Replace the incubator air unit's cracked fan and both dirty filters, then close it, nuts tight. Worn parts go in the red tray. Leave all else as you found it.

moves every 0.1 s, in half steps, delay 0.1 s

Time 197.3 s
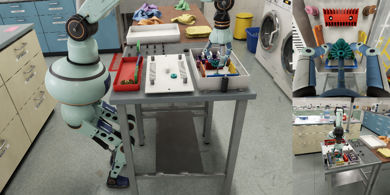C533 R573614487501600500585499447052t500466646i529517646m470517646e494520510

R500520500
R500520500
R500524500
R500528500
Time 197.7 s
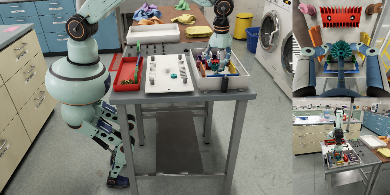C533 R573618487501600500585499447052t500466646i529517646m470517646e495522510

R499526502
R500522500501498498500
R500512500
R500504500500500500500
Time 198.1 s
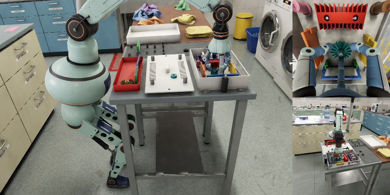C533 R573622487502600501585499448052t500466646i529517646m470517646e496524510

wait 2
Rt500507498i491495497m509495497
R500500500t500502499i497498499m503498499
Rt500499500i501501500m499500500
R500498500t500497500i503502500m497501500
Rt500495500i504502500m496502500
Rt500494500i505503500m495503500
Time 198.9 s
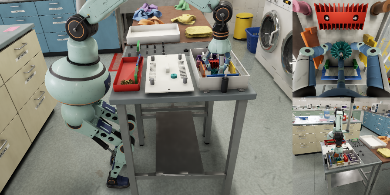C533 R573622488502600500585499448058t500463646i532518646m467518646e496524510

Rt500496500m497502500
hold
hold
hold
R500488500
